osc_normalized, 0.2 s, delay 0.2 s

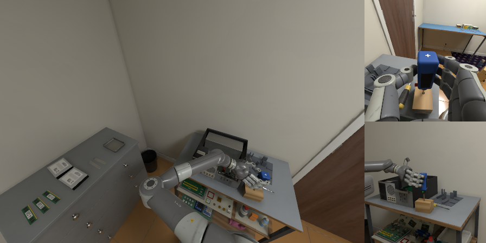R 438 -250 1012, -19 -93 -31, -98 19 2, 35, tips 0 -28 174, 30 30 179, 0 30 179, -30 30 178. Base. Camera 26 167 1701, 79 9 -61, 11 -99 0

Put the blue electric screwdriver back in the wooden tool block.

[0.000, 0.000, -0.045, 0.000, 0.000, 0.000, 0.74, 0.000, 0.000, 0.000, 0.000, 0.000, 0.000, 0.000, 0.000, 0.000, 0.000, 0.000, 0.000, 0.000, 0.000, 0.000]
